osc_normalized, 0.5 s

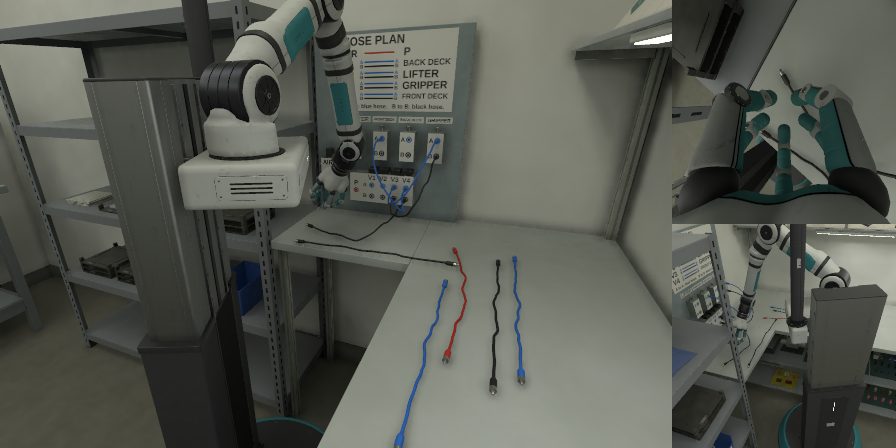R 187 524 127, -39 44 -81, 54 -60 -59, 39, tips 0 -27 147, 26 -8 147, 16 23 147, -16 22 147, -26 -9 147. Base. Camera 224 -713 530, 1 93 -37, 100 -2 -2

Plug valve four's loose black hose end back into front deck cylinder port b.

[-0.165, 0.185, -0.293, -0.059, -0.042, -0.005, 0.58, 0.000, 0.018, -0.009, -0.022, 0.008, -0.004, -0.013, -0.021, -0.008, 0.010, -0.020, -0.011, 0.021, 0.008, -0.005, 0.000, 0.000, 0.000]
